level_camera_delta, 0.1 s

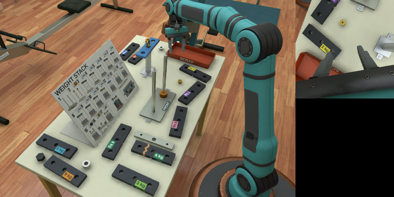R 154 774 1143, 8 93 -37, -98 0 -21, 60. Base. Camera 914, 0 71 71, 100 0 0

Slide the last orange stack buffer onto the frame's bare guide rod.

R493499571500459500500 B500500500
